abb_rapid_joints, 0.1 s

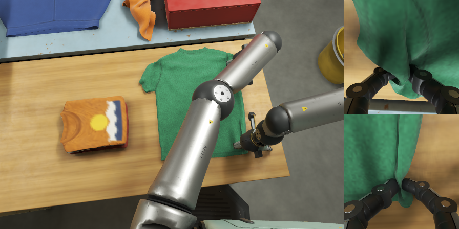R joints 101 15 -125 124 -57 -8 -85, 356 -68 19, -1 1 -100, 14 -99 -1, 0, tips 0 -11 145, 23 92 138, 0 6 147, -23 93 137. L joints 82 -15 -108 32 -64 -9 58, 704 -54 20, 35 5 -94, -14 99 1, 1, tips 0 12 146, 23 -95 135, 0 -6 147, -23 -94 136. Torso joints 705. Base. Camera 196 211 913, 30 0 -95, 3 -100 1
T_ROB_R: MoveAbsJ [100.6,14.8,-125.1,123.6,-56.5,-8.2,-85.2], vmax, fine, tool0;
T_ROB_R: g_MoveTo 0.0;
T_ROB_R: Set_thumb [0.0,-11.3,145.5];
T_ROB_R: Set_index [23.0,91.6,138.2];
T_ROB_R: Set_middle [0.0,6.4,147.5];
T_ROB_R: Set_ring [-23.0,93.3,136.7];
T_ROB_L: MoveAbsJ [81.8,-15.4,-108.1,31.5,-63.9,-8.5,57.6], vmax, fine, tool0;
T_ROB_L: g_MoveTo 0.7;
T_ROB_L: Set_thumb [0.0,12.1,145.7];
T_ROB_L: Set_index [23.0,-95.5,135.3];
T_ROB_L: Set_middle [0.0,-6.4,147.5];
T_ROB_L: Set_ring [-23.0,-93.9,136.2];
Set_torso [704.9];
Set_base [0.0,0.0,0.0];

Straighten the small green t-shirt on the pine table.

T_ROB_R: MoveAbsJ [100.4,14.6,-125.3,123.3,-56.6,-8.3,-85.2], vmax, fine, tool0;
T_ROB_R: Set_thumb [0.0,5.8,137.8];
T_ROB_R: Set_index [23.0,89.7,139.5];
T_ROB_R: Set_middle [0.0,-19.4,133.7];
T_ROB_R: Set_ring [-23.0,86.2,140.8];
T_ROB_L: MoveAbsJ [81.6,-15.5,-108.2,31.1,-63.8,-8.3,57.4], vmax, fine, tool0;
T_ROB_L: g_MoveTo 0.0;
T_ROB_L: Set_thumb [0.0,-6.4,136.9];
T_ROB_L: Set_index [23.0,-89.0,139.7];
T_ROB_L: Set_middle [0.0,18.3,133.1];
T_ROB_L: Set_ring [-23.0,-86.7,140.2];
